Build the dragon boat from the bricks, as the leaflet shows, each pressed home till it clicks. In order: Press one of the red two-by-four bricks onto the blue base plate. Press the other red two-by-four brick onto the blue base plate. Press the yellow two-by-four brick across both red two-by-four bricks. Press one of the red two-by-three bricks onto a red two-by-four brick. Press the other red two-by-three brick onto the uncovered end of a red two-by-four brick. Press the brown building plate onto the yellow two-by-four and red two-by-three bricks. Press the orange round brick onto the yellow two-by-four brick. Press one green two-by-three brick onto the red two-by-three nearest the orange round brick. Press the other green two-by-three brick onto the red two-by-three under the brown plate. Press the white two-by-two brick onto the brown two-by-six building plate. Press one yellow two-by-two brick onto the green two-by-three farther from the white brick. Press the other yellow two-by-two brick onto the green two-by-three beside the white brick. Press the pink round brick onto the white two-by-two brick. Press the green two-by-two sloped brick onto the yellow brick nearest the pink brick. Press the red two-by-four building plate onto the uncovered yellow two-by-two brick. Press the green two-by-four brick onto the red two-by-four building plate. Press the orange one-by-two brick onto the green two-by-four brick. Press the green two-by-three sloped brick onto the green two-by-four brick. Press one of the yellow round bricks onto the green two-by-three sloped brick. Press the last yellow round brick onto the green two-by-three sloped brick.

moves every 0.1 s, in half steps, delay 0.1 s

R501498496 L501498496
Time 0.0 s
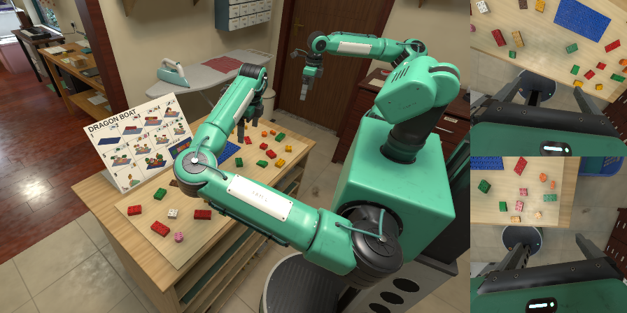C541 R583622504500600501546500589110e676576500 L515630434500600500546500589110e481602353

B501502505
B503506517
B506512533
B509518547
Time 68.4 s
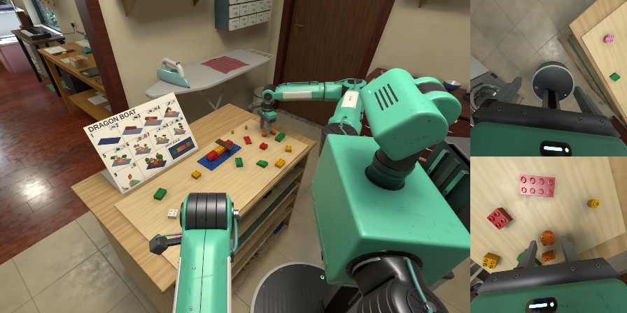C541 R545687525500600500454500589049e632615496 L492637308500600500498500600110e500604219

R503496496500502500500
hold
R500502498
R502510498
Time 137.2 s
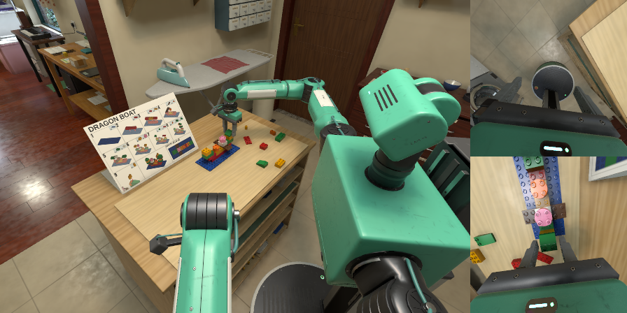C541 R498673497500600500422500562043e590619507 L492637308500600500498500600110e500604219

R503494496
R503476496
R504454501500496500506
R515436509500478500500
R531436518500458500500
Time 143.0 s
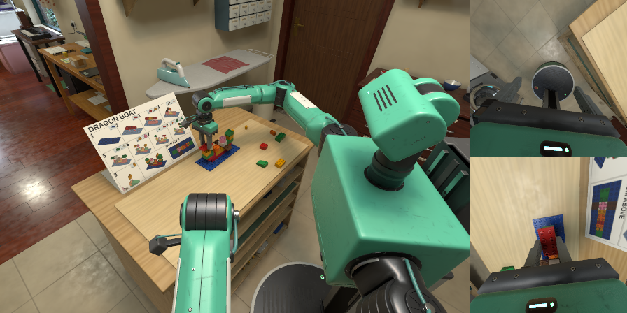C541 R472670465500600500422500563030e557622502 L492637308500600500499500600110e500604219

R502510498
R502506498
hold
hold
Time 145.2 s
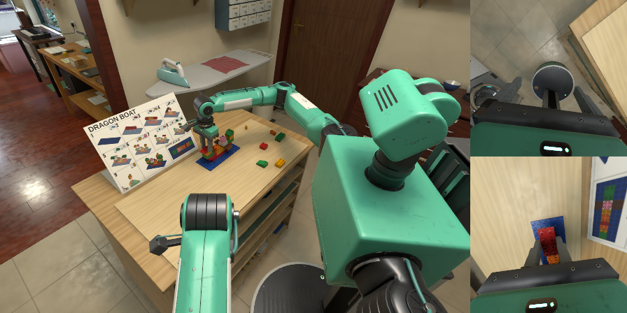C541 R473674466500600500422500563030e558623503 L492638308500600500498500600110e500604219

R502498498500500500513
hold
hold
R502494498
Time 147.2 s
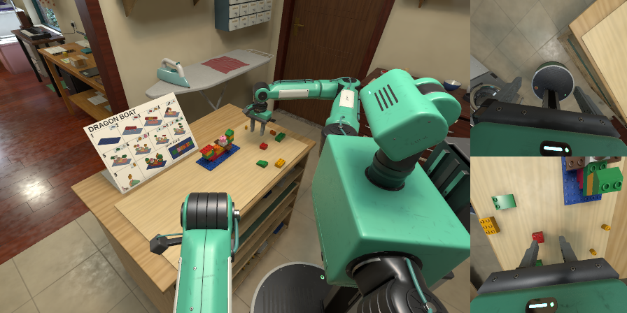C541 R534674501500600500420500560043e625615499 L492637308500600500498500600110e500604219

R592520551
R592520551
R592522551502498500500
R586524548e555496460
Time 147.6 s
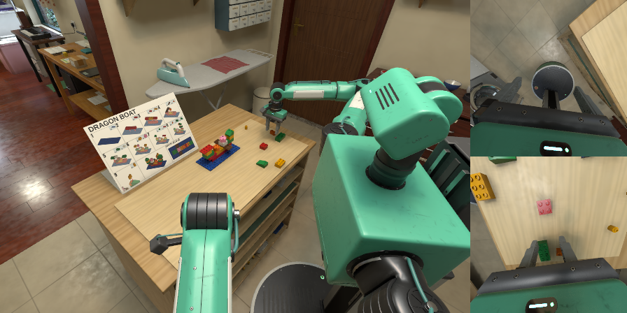C541 R555679512500600500419500559043e642613490 L492637308500600500498500600110e500604219

R563532533e531504476
R533536517e510506492
R513524507
R504508501
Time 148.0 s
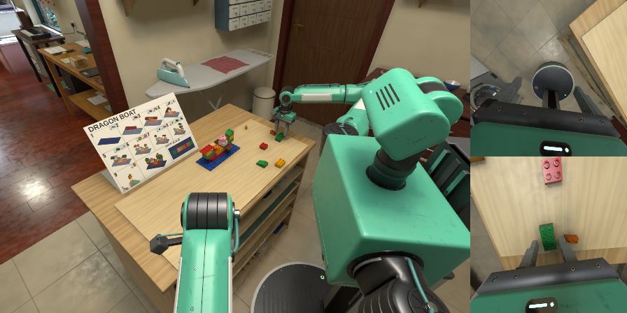C541 R566686519500600500419500559043e650613484 L492637308500600500498500600110e500604219

hold
hold
R504508499
R506518501
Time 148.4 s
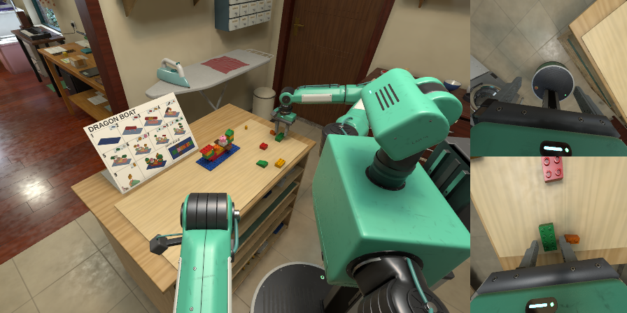C541 R566687519500600500419500559043e651613484 L492637308500600500498500600110e499604219

R504522501
R502524500
R502518498
R502508498
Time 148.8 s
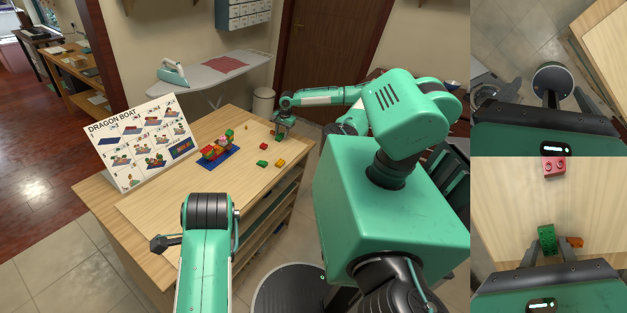C541 R567693519500600500419500559043e650613485 L492637308500600500498500600110e499604219

hold
R500498498
R500498498500500500477
hold
hold
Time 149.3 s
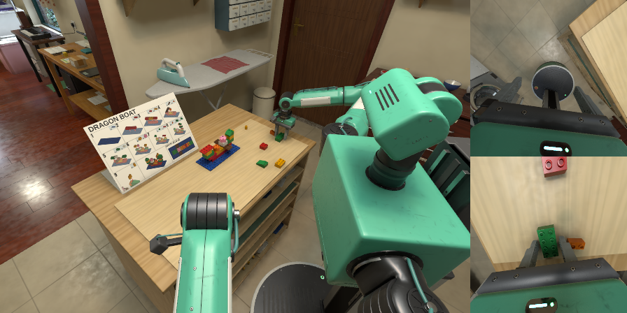C541 R567694519500600500419500559040e649613485 L492637308500600500498500600110e499604219

hold
hold
hold
R502476498
R497456495e507502495
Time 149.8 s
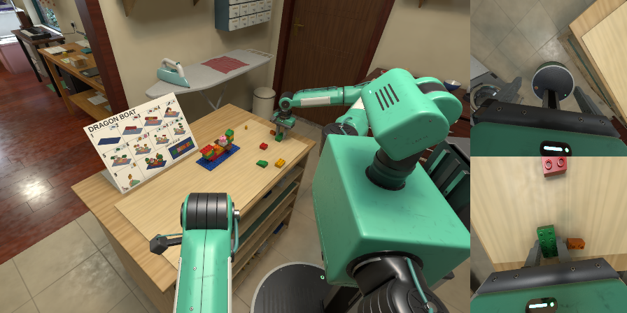C541 R567694519500600500419500559030e649613485 L492637308500600500498500600110e499604219

R470450478
R440454462500502500500
R421464454
R416472451e441510539
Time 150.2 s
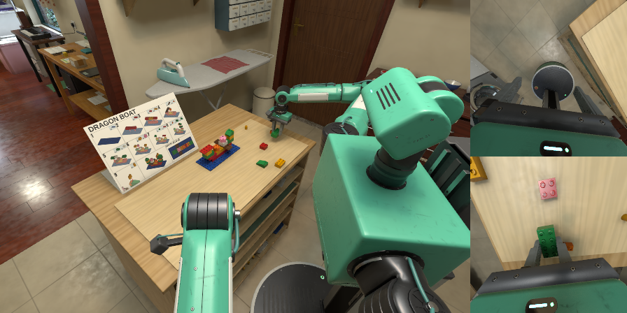C541 R558683514500600501419500559030e647613487 L492637308500600500498500600110e500604219

R416476449e435512540
R416476449500502500500e429514541
R414474448
R414476448
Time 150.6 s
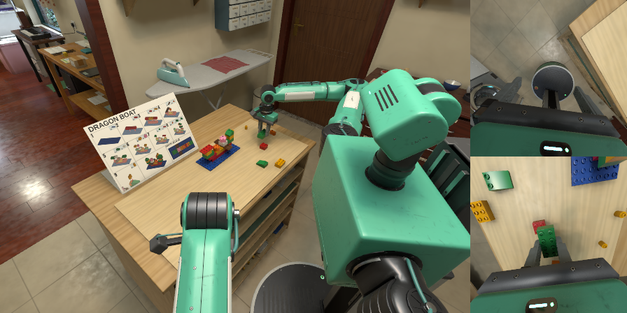C541 R538678503500600501420500560030e633615496 L492637308500600500498500600110e499604219

R415478446498502502500
R415476446
R416476449500502500500
R416476449
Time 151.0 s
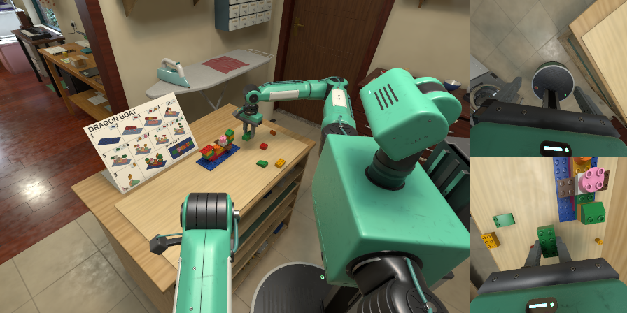C541 R519673492500600500421500561030e614616503 L492637308500600500498500600110e499604219

R414476448
R416476451
R416476449
R414476448502502502500
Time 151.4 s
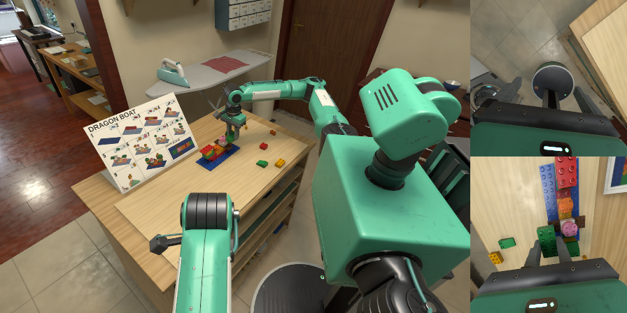C541 R499668481500600500421501561030e591618507 L492637308500600500498500600110e499604219

R416476449
R418476449500502500500e397498486 Le500502498
R424486452
R434498461
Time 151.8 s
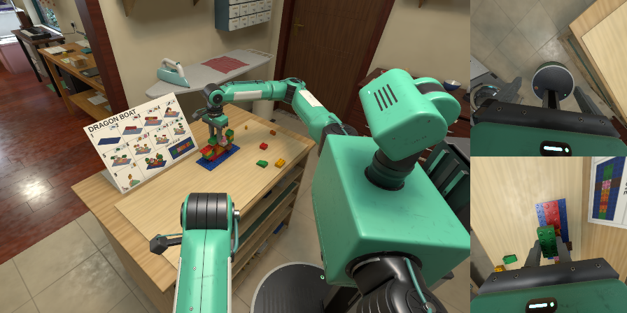C541 R480664470500600500422500563030e569620505 L492637308500600500498500600110e500604219

R462516476
R488526489
R500524498
R502516498
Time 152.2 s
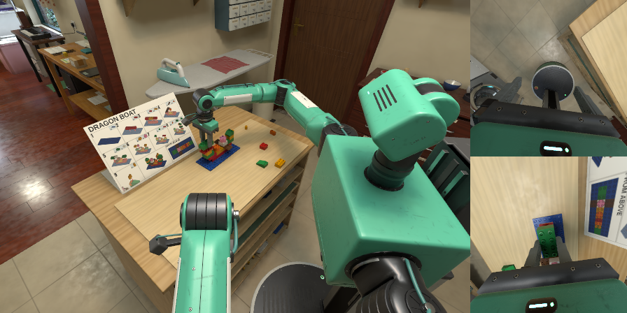C541 R473668466500600500422500563030e558620503 L492637308500600500499500600110e500604219

R502510498
R502506498
R502502498
hold
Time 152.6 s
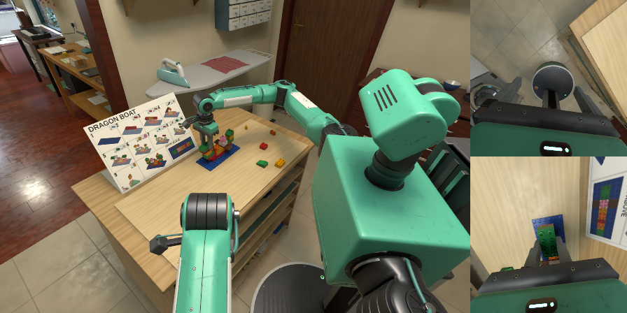C541 R473670466500600500422500563030e558621503 L492637308500600500498500600110e500604219

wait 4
R504500501
hold
R504502503
R505508503
R507516505
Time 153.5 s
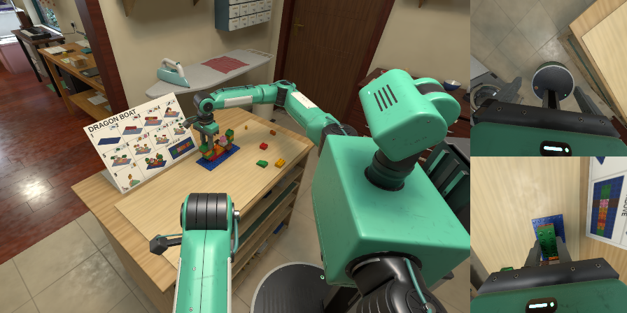C541 R473670466500600500422500563030e559621503 L492637308500600500498500600110e500604219

R509522506
R509528508
hold
hold
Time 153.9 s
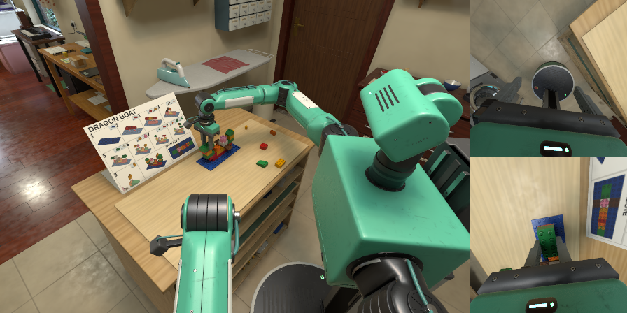C541 R473671466499600500422499563030e560622503 L492637308500600500498500600110e500604219

hold
R505512503
R502502498
R502500498
R504500499500502498514
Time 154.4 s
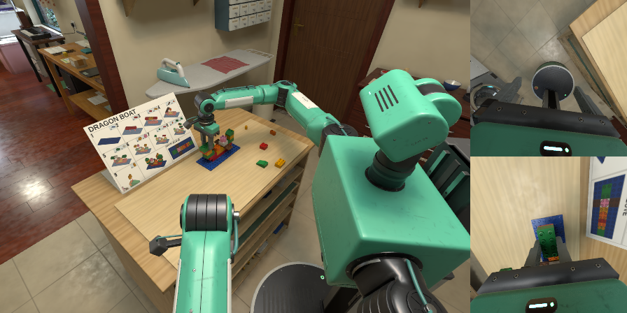C541 R473671466499600500422500563030e559622503 L492638308500600500498500600110e500604219

hold
hold
hold
R500492500
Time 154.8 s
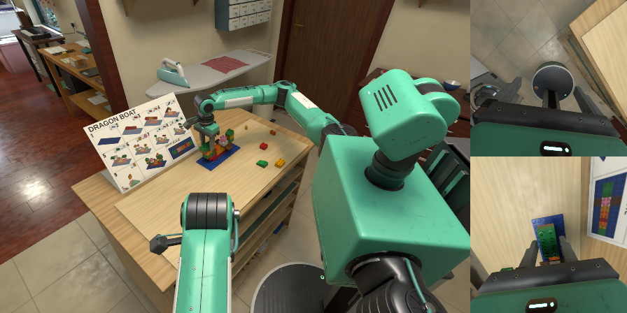C541 R474671466500600500423500563044e559622503 L492637308500600500499500600110e500604219

R500472498
R506450501500500502505
R527434518
R552432537500502500500
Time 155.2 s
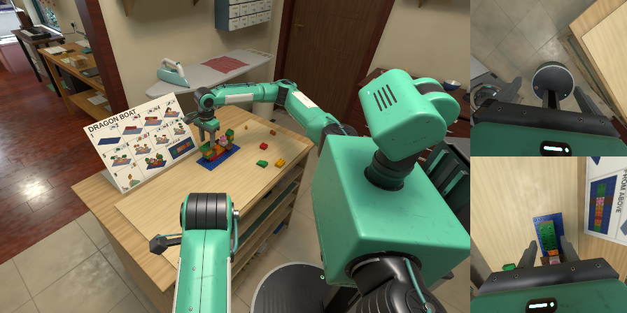C541 R474664467500600500423500563049e559621503 L492637308500600500498500600110e500604219

R573462551500504500500
R584494559500504500500
R587516564500504498500
R586524562500504498500
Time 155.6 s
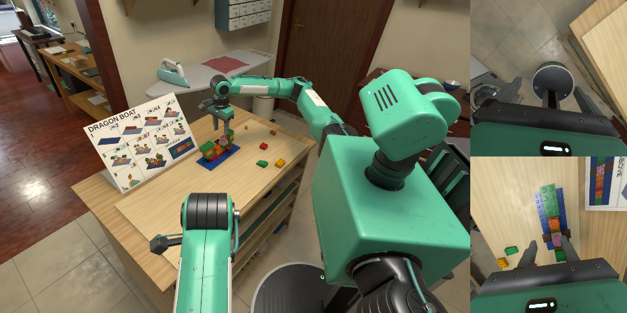C541 R491658479500600500424500565049e576619506 L492637308500600500498500600110e500604219

R584526559500504500500
R586526562500506500500
R586526562
R586528562502504500500e591498485
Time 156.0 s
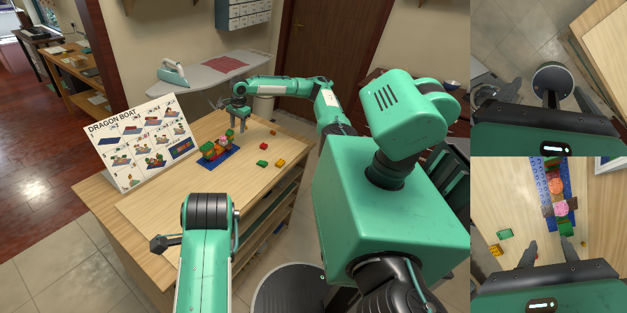C541 R509665493500600500427500568049e599618506 L492637308500600500498500600110e500604219

R586528562502504500500e589500481
R586526562500504500500e580498477
R586526562500506500500
R586526562
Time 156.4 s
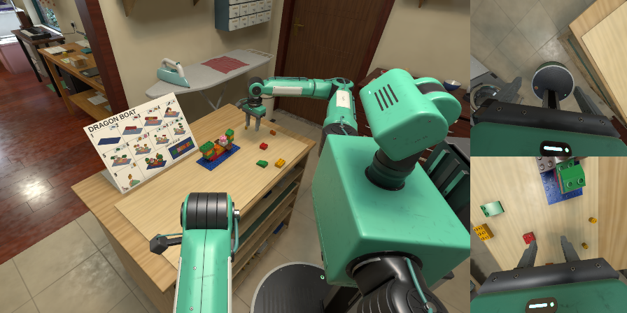C541 R528671508500600500429500570049e619617502 L492637308500600500498500600110e500604219

R586526562500504500500
R584526561500504500500e556498472
R584528561500504498500e554500472
R579530556502504498500e539498477
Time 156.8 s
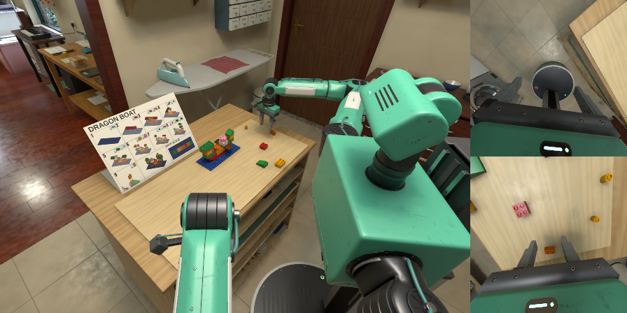C541 R547678522500600499431500572049e635615495 L492637308500600500498500600110e500604219

R557538540502504500500
R531540520
R513524507
R504508501
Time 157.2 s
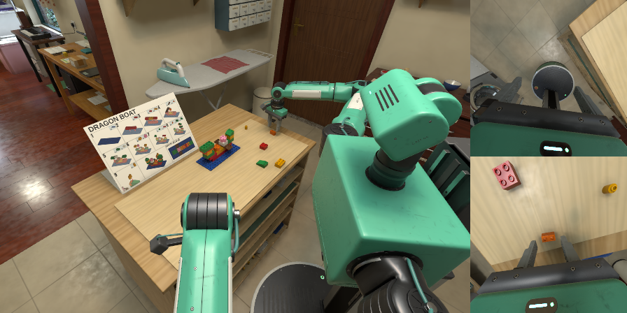C541 R558686529500600500433500574049e641615491 L492637308500600500498500600110e500604219

hold
hold
R503506496
R502516498
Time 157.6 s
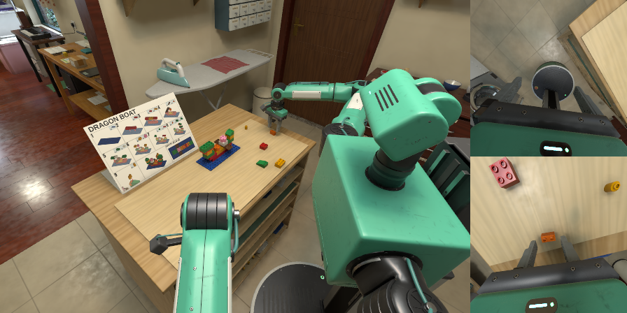C541 R558687530500600500433500574049e641615491 L492637308500600500498500600110e500604219

R500522498
R500524498
R502518498500502500500
R502508498
